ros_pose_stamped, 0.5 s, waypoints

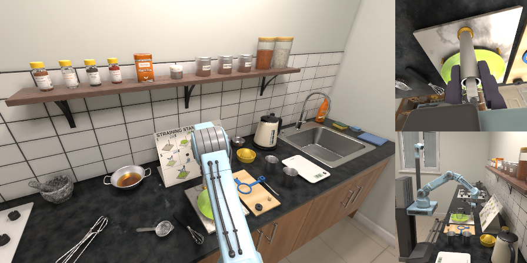R 637 -182 122, -12 0 -99, 2 -100 0, 23. Base. Camera 22 145 731, 79 -38 -48, -43 -90 0
pose: {position: {x: 0.6369, y: -0.1824, z: 0.1218}, orientation: {x: -0.998, y: -0.010, z: 0.060, w: 0.000}}
gripper: {position: 0.0226}
base: {forward: 0.0000, left: 0.0000, turn_left: 0.000}

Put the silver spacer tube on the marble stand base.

pose: {position: {x: 0.6370, y: -0.1825, z: 0.1216}, orientation: {x: -0.998, y: -0.006, z: 0.056, w: -0.001}}
gripper: {position: 0.0358}
base: {forward: 0.0000, left: -0.0003, turn_left: 0.000}
